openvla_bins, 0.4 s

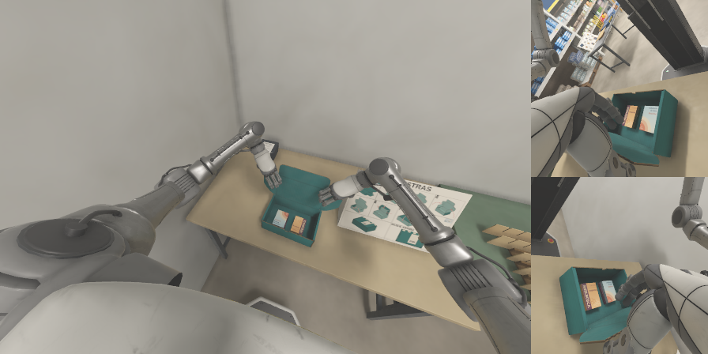R 283 99 747, -9 44 89, -96 18 -19, 64, tips 12 11 134, 25 91 135, 6 91 136, -11 92 131. L 20 13 820, 26 55 79, -44 -66 60, 63, tips 12 -11 134, 25 -91 136, 7 -90 135, -11 -92 131. Base. Camera 1613, 0 -65 -76

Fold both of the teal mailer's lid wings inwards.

129 131 133 128 128 128 155 128 128 128 128 128 128 128 128 128 128 128 128 129 131 133 128 128 128 157 128 128 128 128 128 128 128 128 128 128 128 128 128 128 128
